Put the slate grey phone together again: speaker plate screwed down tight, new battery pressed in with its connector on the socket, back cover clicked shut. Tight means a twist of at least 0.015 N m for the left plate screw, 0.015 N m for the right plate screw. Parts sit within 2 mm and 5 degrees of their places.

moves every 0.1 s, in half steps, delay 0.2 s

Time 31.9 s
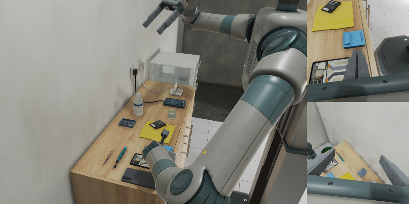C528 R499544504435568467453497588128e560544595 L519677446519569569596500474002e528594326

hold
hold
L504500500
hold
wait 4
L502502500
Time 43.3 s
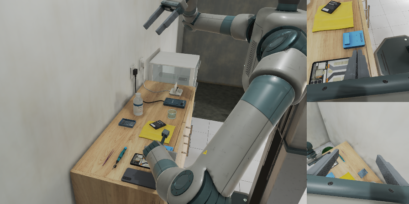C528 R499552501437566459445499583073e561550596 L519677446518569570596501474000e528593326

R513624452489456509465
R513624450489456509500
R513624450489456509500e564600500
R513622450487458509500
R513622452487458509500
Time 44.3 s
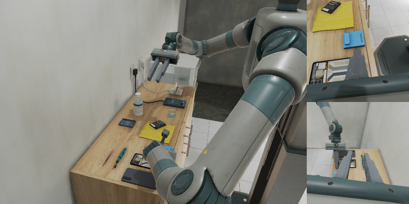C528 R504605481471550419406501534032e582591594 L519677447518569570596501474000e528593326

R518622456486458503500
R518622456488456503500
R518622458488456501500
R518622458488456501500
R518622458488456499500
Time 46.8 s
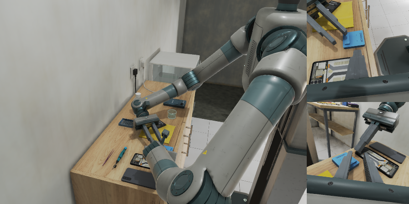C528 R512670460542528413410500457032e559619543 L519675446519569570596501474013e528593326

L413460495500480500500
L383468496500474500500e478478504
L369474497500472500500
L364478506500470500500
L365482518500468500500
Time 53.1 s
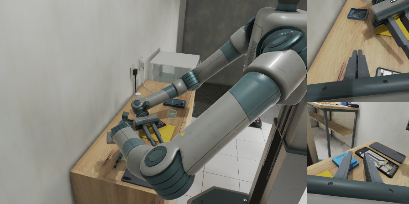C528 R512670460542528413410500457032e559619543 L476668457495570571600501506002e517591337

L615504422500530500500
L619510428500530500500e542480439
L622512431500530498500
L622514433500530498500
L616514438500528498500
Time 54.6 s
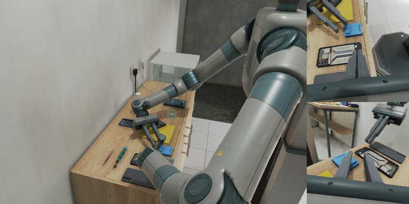C528 R512670460542528413410500457032e559619543 L515673431519570569596500473002e533586316

L500518502
L500518502
L500514502
L502508502
L502504502
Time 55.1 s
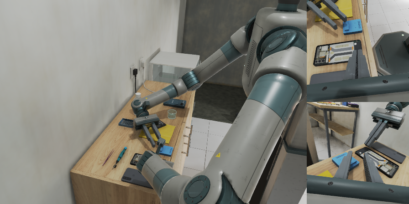C528 R512670460542528413410500457032e559619543 L515676432519570569596500473002e533588317

L502502500
hold
hold
hold
L504500502
hold
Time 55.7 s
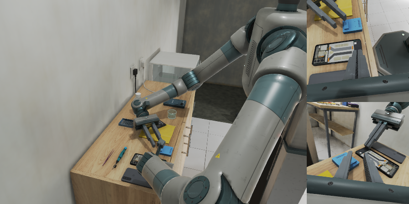C528 R512670460542528413410500457032e559619543 L515677432519570569596500473002e533588318

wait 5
L502500502
hold
hold
hold
L502496500
L502494500
hold
L502494502
hold
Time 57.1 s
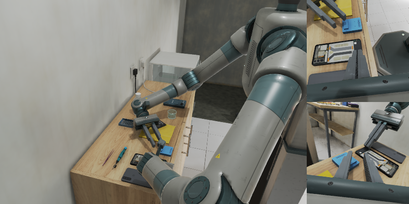C528 R512670460542528413410500457032e559619543 L515677431519570569596500473002e533588317

hold
hold
L500500502500500500490
L500502502
hold
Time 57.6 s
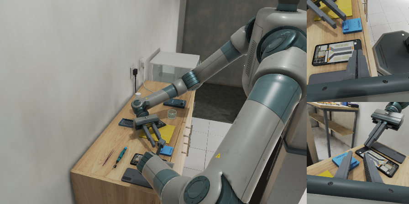C528 R512670460542528413410500457032e559619543 L515677432519570569596500473002e533588317

L502500500500500500514
L502498500500500500507
hold
hold
L502496502
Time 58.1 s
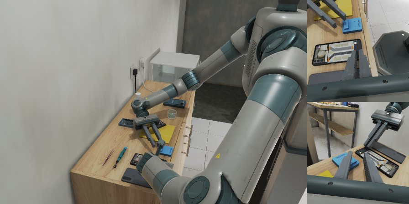C528 R512670460542528413410500457032e559619543 L515677431519570569596500473007e533589318

L502478502
L494458503500500500523
L464450504
L430452507
L401460510502500500500
L387468511e458500538
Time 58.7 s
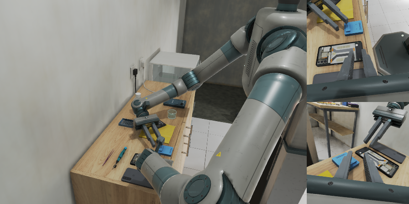C528 R512670460542528413410500457032e559619543 L512672432519570569596500473030e532586317

L380476510504500500500e454504547
L378486510
L378498510
L378508510502498500500
L378514510
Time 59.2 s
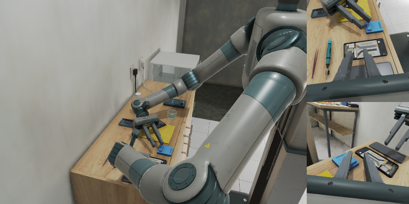C528 R512670460542528413410500457032e559619543 L485667433520568571596500473030e523587326

L384516510
L420512508
L458506506
hold
hold
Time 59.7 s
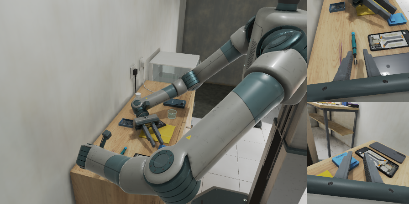C528 R512670460542528413410500457032e559619543 L465670435520567572596499473030e515591340

hold
hold
L511510527
L517522551
L520532556
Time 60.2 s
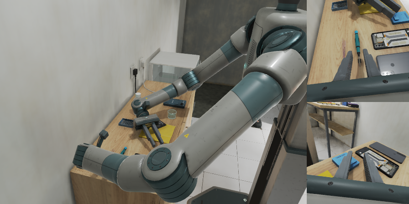C528 R512670460542528413410500457032e559619543 L464670435519567571597500474030e515591341

L514534543
L508532521
L505528510
hold
L504508502
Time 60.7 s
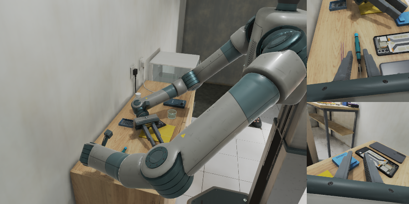C528 R512670460542528413410500457032e559619543 L466677443520567571597500474030e514596347

L502500500500500500500
hold
L502498500
L502498502500500500470
hold
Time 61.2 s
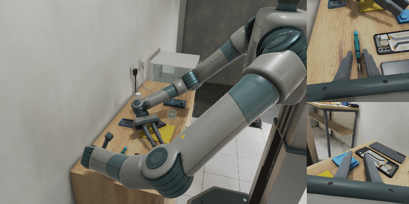C528 R512670460542528413410500457032e559619543 L467678443520567571596500474030e514597347

hold
hold
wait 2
R492478517503506512500 L506476501502500500500
R481456532506514523500 L513456505506498499500
R473436547507520533500 L536440516516494498500
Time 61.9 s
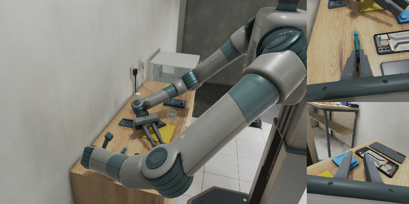C528 R512670460541528413410499457032e560619544 L467678444520567571596500474011e514597347

R473430549508522535500 L561436530530490495500
R471430549508522535500 L580440538539486492500
R471430549508520535500 L586442539543484490500
R469430549510520535500 L586444539545484491500e572544457
R467430552510520535500 L588444539545484491500e577550464
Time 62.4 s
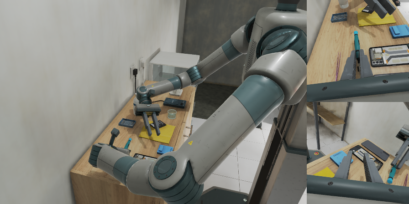C528 R506658469521541411407480469032e570615563 L476667448517554582598501480011e523599336

R469430551510522535500 L586442538546484493500
R471432549509520533500 L582446536544486494500
R481450534506514523500 L559460524532490497500
R490472519 L531478513518494498500
L511490505
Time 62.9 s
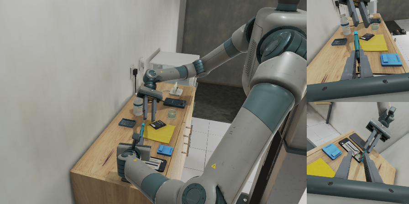C528 R499644479497550413411459480032e578610577 L494656456509526596600500491011e540609330

hold
hold
hold
hold
hold
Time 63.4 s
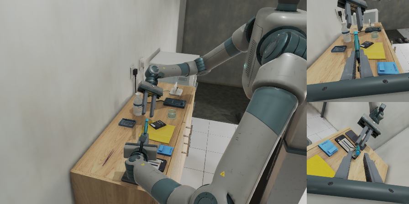C528 R498642481494550414412456481032e578609577 L496654457507521598600500493010e542610330

R504500500
hold
hold
hold
R499518466500502502500
R495536434
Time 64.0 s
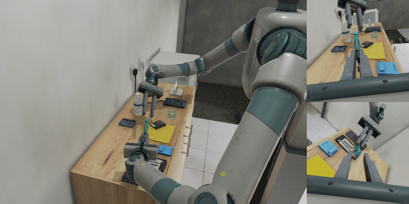C528 R498642480494550414412456481032e579609577 L496654457507521598600500493010e542610330

R496546416
R494540422
R495536430502500502500
R496532440
R498522460
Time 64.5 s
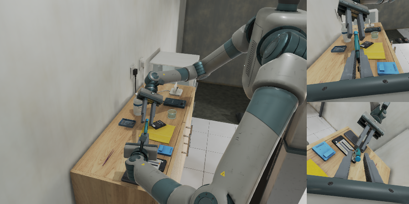C528 R497649468493550414412456482032e575615568 L496654457507521598600500493010e542610330

hold
R502502496
hold
hold
R502498500500500500468
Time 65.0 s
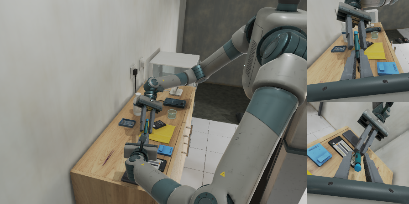C528 R497653461493551414412456481032e574617565 L496654457507521598600500493010e542610330

hold
hold
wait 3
L502498502500500500514
L502498502500500500512
hold
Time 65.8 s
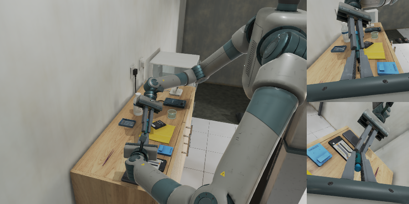C528 R497653461493551414412456481014e573617565 L496654457507521598600500492010e542610330

hold
R503490514 L501492490
R506478536 L499482474
R511468551504502500500 L498472458
R519466546514502497500 L499468450
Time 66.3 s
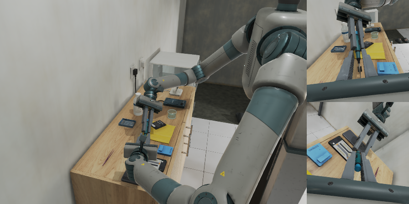C528 R497652463493551414412456481014e574616566 L496654456507521598600500492022e542609329

R526474521523504494500 L503488451494504501500
R531486491535504492500 L508528459484510502500
R533498469541506492500 L514564464472516505500
R532504459545506491500 L515586468466518505500
R532506457545506491500 L517592468464520506500
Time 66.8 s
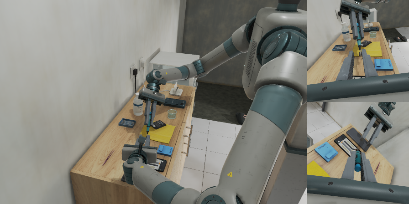C528 R502648466492565425410463477014e571609572 L497655447511528595599500488022e541604323

R534506456545506491500 L519592468465520508500
R536508458545508491500 L515580472471516507500
R536512458547508491500 L510560481480510504500
R534514458547508491500 L505540493
R534516458548506493500 L502526500
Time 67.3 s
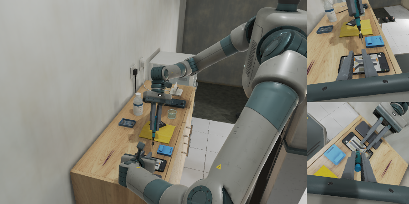C528 R509650457494587451407477471014e556605562 L500673441521548585597500476022e536602326

R534516460548506493500 L502520502
R536518460546508493500 L502516502
R536518460546508493500 L502512500
R538518460546508493500 L502508502
R531514467540484496500e436454400 L502506500
